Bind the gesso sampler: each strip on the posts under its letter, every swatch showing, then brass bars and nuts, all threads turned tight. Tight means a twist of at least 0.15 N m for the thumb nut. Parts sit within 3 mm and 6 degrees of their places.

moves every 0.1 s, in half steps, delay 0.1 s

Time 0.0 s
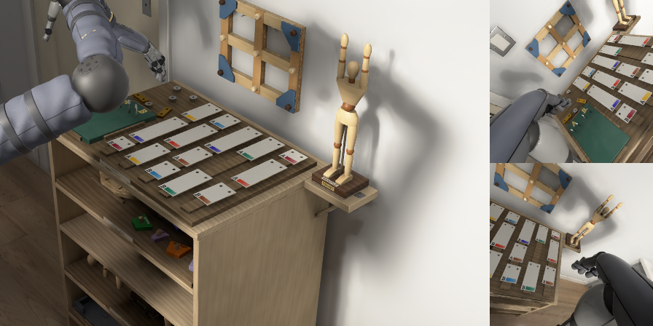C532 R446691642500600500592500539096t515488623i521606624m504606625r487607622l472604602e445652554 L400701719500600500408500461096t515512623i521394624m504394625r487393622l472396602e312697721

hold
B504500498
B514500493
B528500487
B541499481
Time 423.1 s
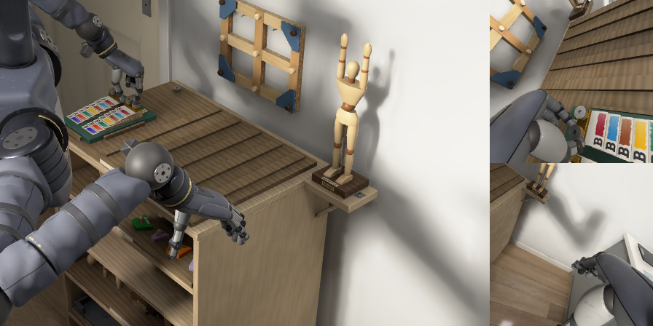C532 R489714530500600500584500554096t515488623i521606624m504606625r487607622l472604602e413693465 L431759748500600500401500511008t518470624i515438625m506455563r490458556l478458551e355659726

Lt500501500i500499500
Lt500502500i500498500
L500500500t500503500i500497500
Lt500503500i500496500
Lt499503500m500500501r500500501l500501501
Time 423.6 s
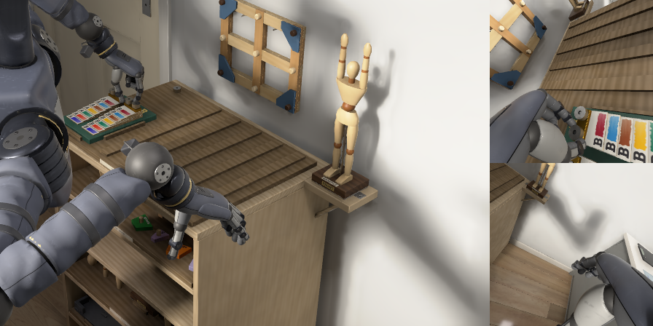C532 R489714530500600500584500554096t515488623i521606624m504606625r487607622l472604602e413693465 L431759748500600500401500511013t518473624i515435625m506455563r490458556l478458551e355659726

Lt498502500i500498500m500500502r500500503l500502504
Li500498500m500500506r500501503l500501503
Lt498501500m500500506r500502507l501501505
hold
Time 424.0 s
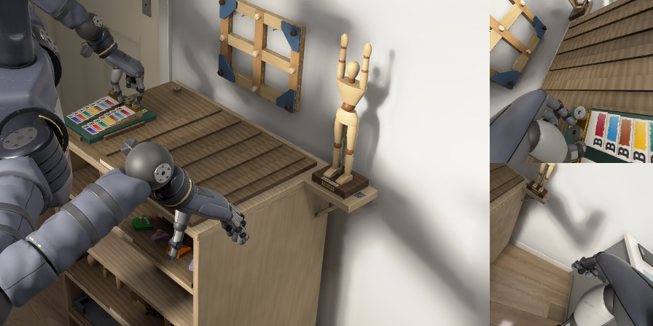C532 R489714530500600500584500554096t515488623i521606624m504606625r487607622l472604602e413693465 L431759748500600500401500511017t517475624i515431625m506456567r490459559l478460554e355659726

L500498500m500500502l500500503
L500496500m500500502r500500502l500500502
Lm500500502r500500502
Lm500500502
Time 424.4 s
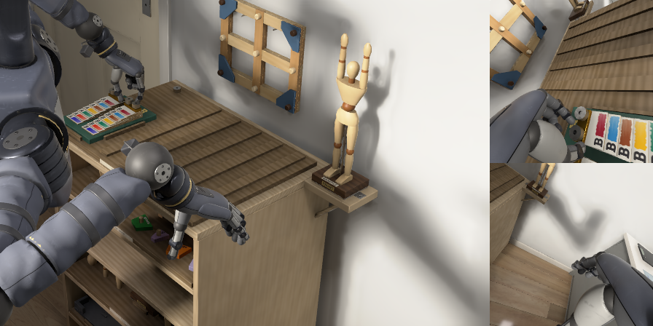C532 R489714530500600500584500554096t515488623i521606624m504606625r487607622l472604602e413693465 L431759748500600500401500511017t516475624i515430625m506456571r490460565l478460558e355658726

Lm500500502l500500501
Lm500500502
Ll501501501
Lm500500501e511490501
Le523478501
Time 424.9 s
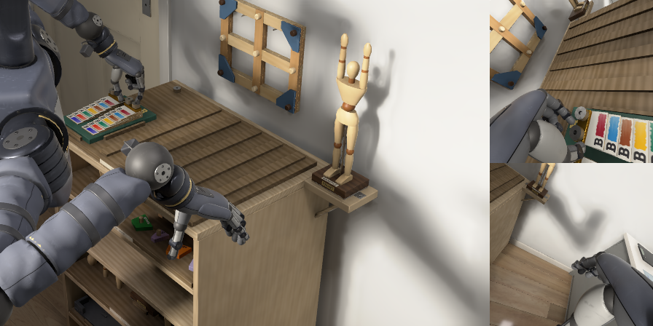C532 R489714530500600500584500554096t515488623i521606624m504606625r487607622l472604602e414693465 L431759748500600500401500511017t516475624i515430625m506456574r490460566l479461559e356657726

Le530474502
Le532474501
Le532476501
Le529478500
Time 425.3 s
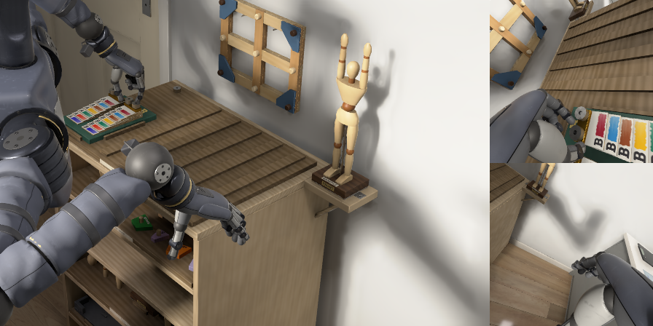C532 R489714530500600500584500554096t515488623i521606624m504606625r487607622l472604602e414693465 L431759748500600500401500511017t516475624i515430625m506456574r490460566l479461559e363652727

Le531478499
Le534478501
Le535478500
Le537480499
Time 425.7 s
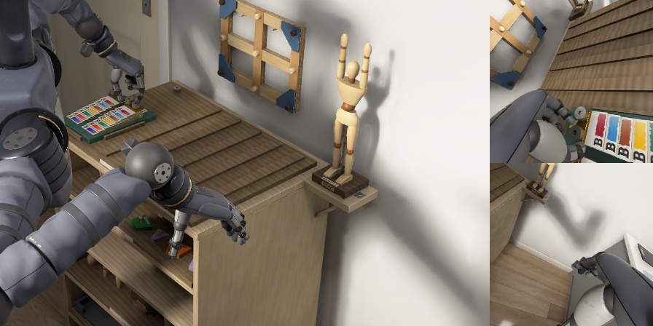C532 R489714530500600500584500554096t515488623i521606624m504606625r487607622l472604602e414693465 L431759748500600500401500511017t516475624i515430625m506456574r490460566l479461559e370647727

Le541480498
Le545480497
Le547480497
Le555482496
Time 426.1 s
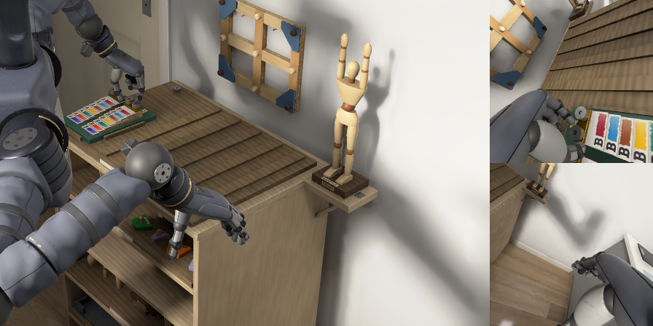C532 R489714530500600500584500554096t515488623i521606624m504606625r487607622l472604602e414693465 L431759748499600500401499511017t516475624i515430625m506456574r490460566l479461559e380643726

L500494500t500502500i500498500e546482495
L500484500
L504472505499496498500
L511464517499488498500
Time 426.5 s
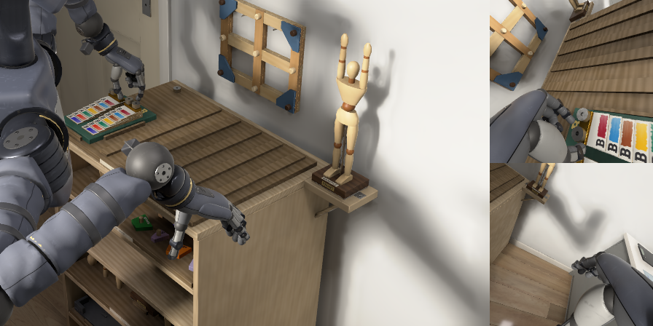C532 R489714530500600500584500554096t515488623i521606624m504606625r487607622l472604602e413693465 L431756749500600500400500510020t515477624i515429625m506456574r490460566l479461559e386638724

L524468533500476500500
L537484549501462502500
L542498558500448500500
L543506562500440500500
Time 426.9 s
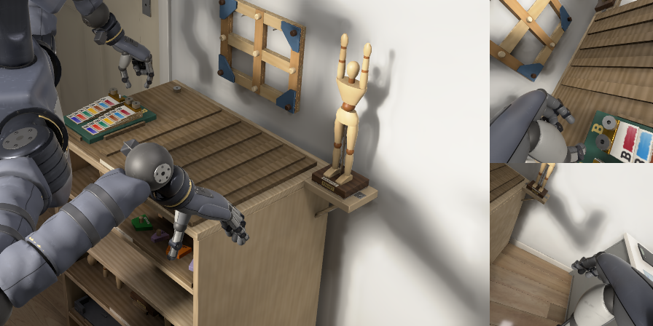C532 R489714530500600500584500554096t515488623i521606624m504606625r487607622l472604602e413693465 L438751758500600500402500482020t515477624i515429625m506456574r490460566l479461559e389637723

L540508557500438500500
L534508551502440499500
L529506543502446499500
L532508545500444500500
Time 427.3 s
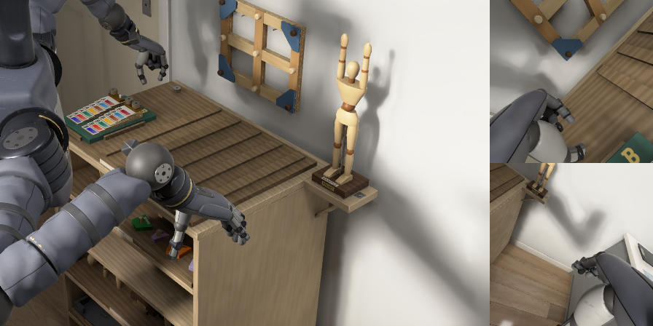C532 R489714529500600500584500554096t515488623i521606624m504606625r487607622l472604602e413693465 L446753770500600500419500442020t515477624i515429625m506456574r490460566l479461559e381646728

L541510553500436500500
L547512559502430499500
L547516561502432501500
L541522555502442501500
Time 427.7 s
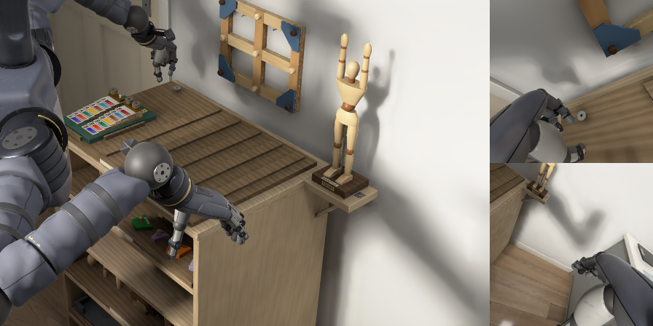C532 R489714530500600500584500554096t515488623i521606624m504606625r487607622l472604602e413693465 L456756781500600499456499410020t515477624i515429625m506456574r490460566l479461559e376670737

L526530545502450499500e506688513
L514536533502460499500
L513534517502476499500
L508526506502488501500
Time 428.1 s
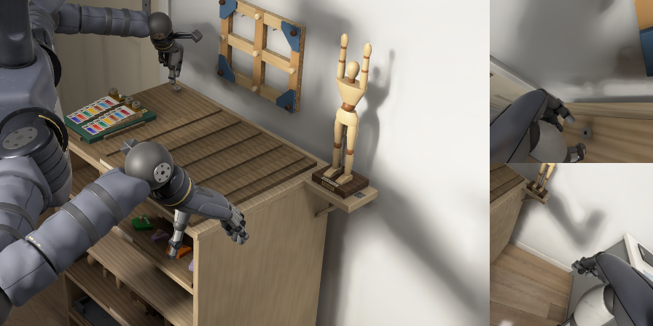C532 R489714530500600500584500554096t515488623i521606624m504606625r487607622l472604602e413693465 L460763789500600499484499401020t515477624i515429625m506456574r490460566l479461559e379703738

L504514501
hold
hold
hold
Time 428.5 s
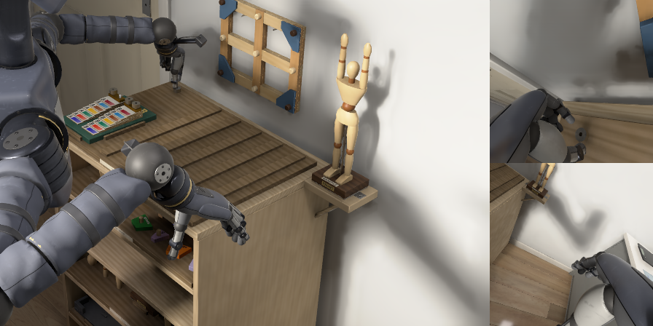C532 R489714530500600500584500554096t515488623i521606624m504606625r487607622l472604602e414693465 L460765789500600500486500401020t515477624i515429625m506456574r490460566l479461559e381706737

L501510502
L501520504
L499524502
L498520501
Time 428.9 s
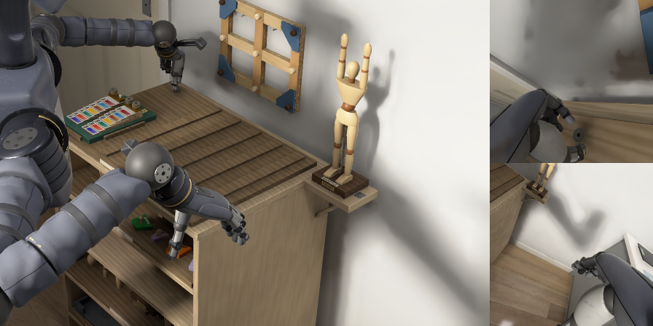C532 R489714530500600500584500554096t515488623i521606624m504606625r487607622l472604602e414693465 L460768789500600500486500401020t515477624i515429625m506456574r490460566l479461559e381708737

L500516500
hold
L500502500
hold
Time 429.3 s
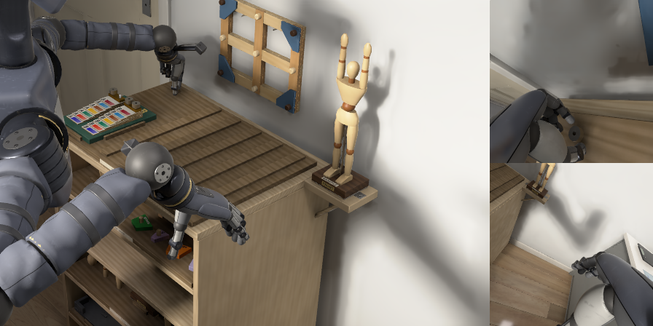C532 R489714530500600500584500554096t515488623i521606624m504606625r487607622l472604602e414693465 L460770789500600500485500401020t515477624i515429625m506456574r490460566l479461559e381709736

L500500500
hold
Lt500495500i500504500
hold
Lt500495500i500505500
Lt499496500i499505500
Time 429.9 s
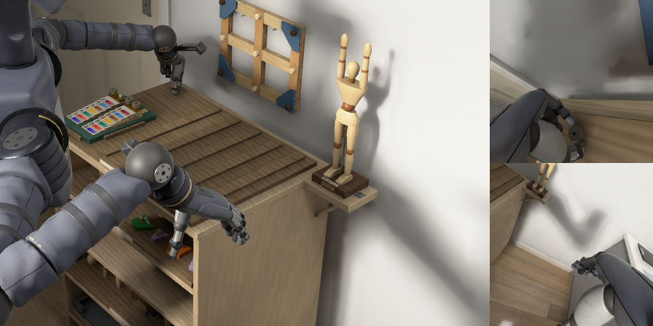C532 R489714530500600500584500554096t515488623i521606624m504606625r487607622l472604602e414693465 L460770789500600500486500401014t516473624i516432625m506456574r490460566l479461559e381709736

Lt500496500i500505500
Lt499496500i500505500
Lt500499499i500503499
Lt500493498i501507498m500500499r500500499l500500499
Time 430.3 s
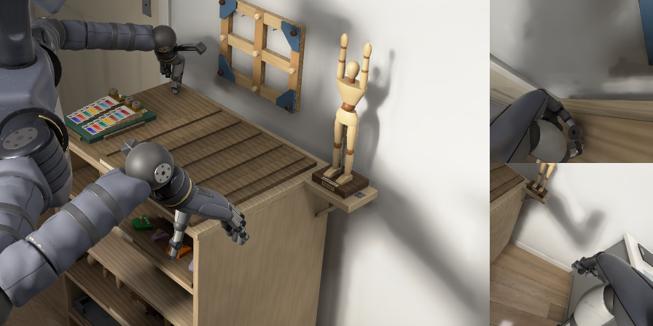C532 R489714530500600500584500554096t515488623i521606624m504606625r487607622l472604602e414693465 L460770789500600500486500401010t515471625i515436626m506456574r490460566l479461559e381709736

Lt501488496i502512496m500500497r500500497l500500497
Lt501486496i502513496
Lt501486496i502513496m500500497r500500497l501500497
Lm500500497r500500497
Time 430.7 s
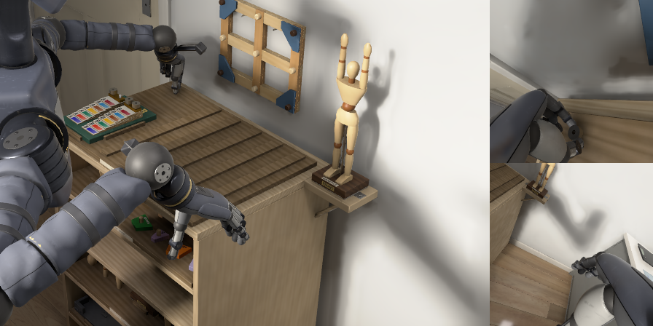C532 R489714530500600500584500554096t515488623i521606624m504606625r487607622l472604602e414693465 L460770789500600500486500401008t515469624i515437625m506456571r490460563l479461557e381709736

Li502513496m500500497r500500497l501499498
Lm500500497r500500497l500500498
hold
L500496500m500500497r500500497l500500498
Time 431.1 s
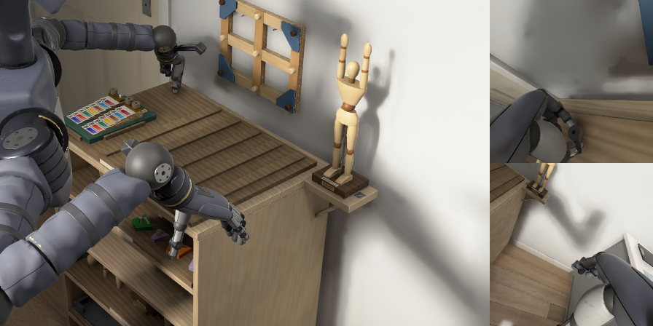C532 R489714530500600500584500554096t515488623i521606624m504606625r487607622l472604602e414693465 L460770789500600500486500401008t515469624i515437625m507456567r491460560l479461554e381709736

L500480500
L498458499m500500497r499499498
L489436491500498500500l500499499
L478424481500496500500
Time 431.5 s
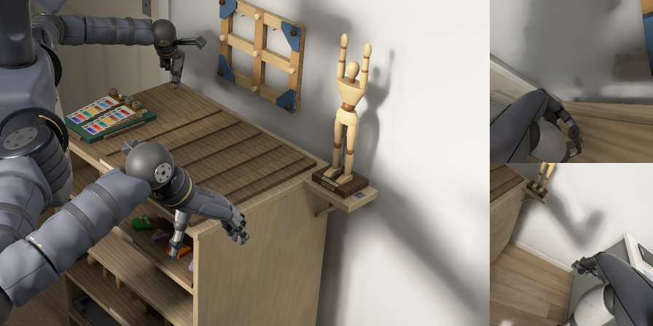C532 R489714530500600500584500554096t515488623i521606624m504606625r487607622l472604602e414693465 L459760788500600500487500401008t515469624i515437625m507456564r490460557l479460552e379703738

Re500498500 L468436470500496500500e476354509
L458458458500496500500m500499499r500498499l500499499e489328497
L450476450498494501500
L436488444498492501500
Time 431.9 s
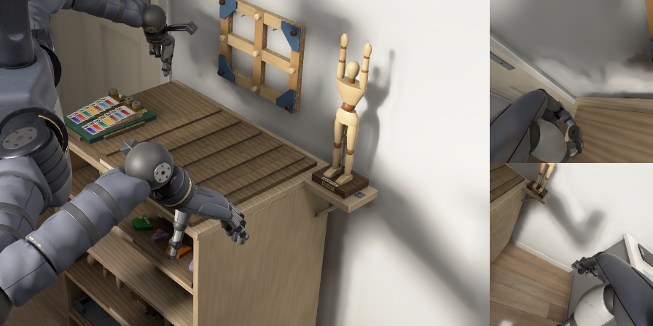C532 R489714530500600500584500554096t515488623i521606624m504606625r487607622l472604602e414693465 L451752780500600501490501401008t515469624i515437625m507455563r490458556l478459551e376671737

L427496436498490501500
L422500433498490501500
L424502433498492501500
L428504434498494501500
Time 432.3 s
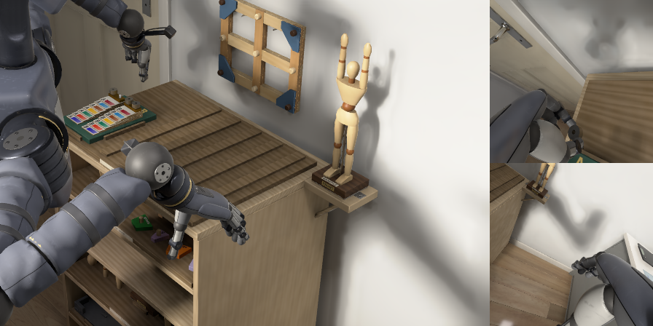C532 R489714530500600500584500554096t515488623i521606624m504606625r487607622l472604602e414693465 L433752764500600500497500400008t515469624i515437625m507455563r490458556l478459551e371653730

L434510440500494500500
L452518456500496500500
L471520473
L488512489
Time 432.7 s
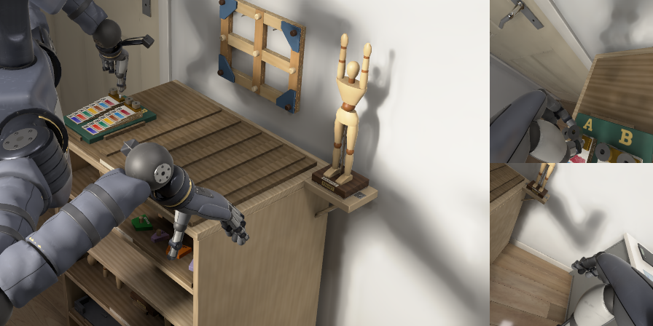C532 R489714530500600500584500554096t515488623i521606624m504606625r487607622l472604602e414693465 L424755756501600500500500400008t515469624i515437625m507455563r490458556l478459551e367649727

hold
hold
L502502499
L502506499
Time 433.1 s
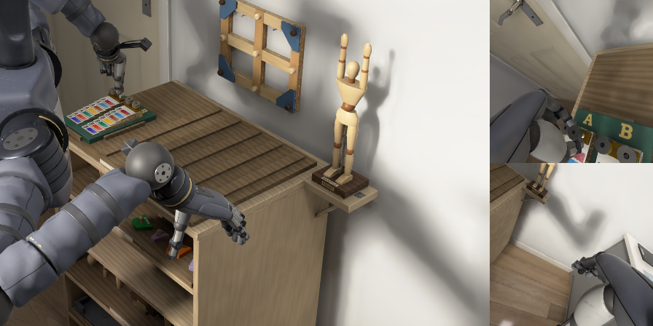C532 R489714530500600500584500554096t515488623i521606624m504606625r487607622l472604602e414693465 L423755756500600500499500400008t515469624i515437625m507455563r490458556l478459551e367649727

L500506500
L500504500500498500500
L500504500
L500504500
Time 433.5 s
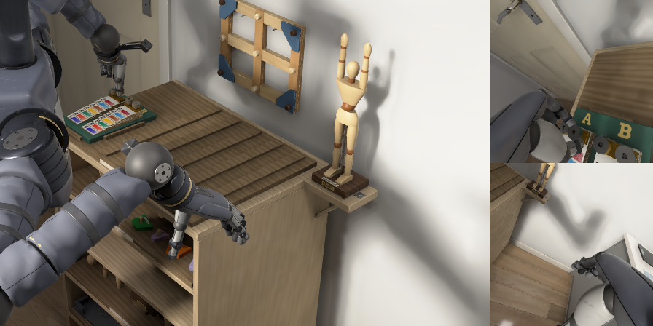C532 R489714530500600500584500554096t515488623i521606624m504606625r487607622l472604602e414693465 L424757756500600500500500400008t515469624i515437625m507455563r490458556l478459551e368650728

L500504500
L500504500
hold
hold
